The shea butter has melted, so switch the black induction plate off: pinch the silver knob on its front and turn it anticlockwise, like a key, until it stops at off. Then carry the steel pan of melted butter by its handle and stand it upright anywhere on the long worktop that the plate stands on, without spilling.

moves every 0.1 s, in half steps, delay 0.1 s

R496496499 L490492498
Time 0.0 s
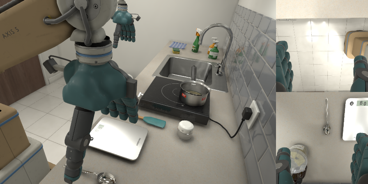C531 R483565315500600501536499593157t500404681i543593684m514593684r486593684l457593684e404528316 L478568520499600500464499407156t500597680i543407683m514407683r486407683l457407683e399473520

R496500499 L490496499
R496512499e507504503 L490508499e499540504
R494528499e507520503 L490522499e500552502
R496540499e507530503 L490534499e499568504
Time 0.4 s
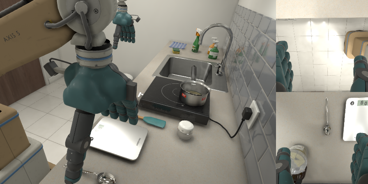C531 R483569315500600501536499593157t500404681i543593684m514593684r486593684l457593684e404531316 L478571520499600500464499407156t500597680i543407683m514407683r486407683l457407683e399477520

R498546498e507532503 L492542499e499582504
R496548499e505536503 L492546499e499584504
R496542501e507534503 L492538499e500572502
R496538499e507532503 L490534499e500566502
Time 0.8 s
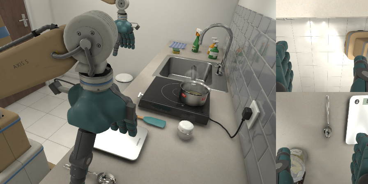C531 R483580315500600501536499593157t500404681i543593684m514593684r486593684l457593684e404541316 L478582520499600500464499407156t500597680i543407683m514407683r486407683l457407683e398488520

R496536499e506530501 L490532499e500564502
R496536499e506530501 L492534499e500566502
R496540499e506532501 L492536499e500570502
R496540499e506532501 L492534499e500568502
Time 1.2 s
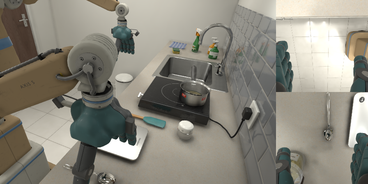C531 R483589315500600501536499593157t500404681i543593684m514593684r486593684l457593684e404551316 L478592520499600500464499407156t500597680i543407683m514407683r486407683l457407683e398498520

R498538498e508530501 L492532499e500564502
R498530498e510528501 L492526499e502552500
R496516499e510518501 L492514499e502536500
hold
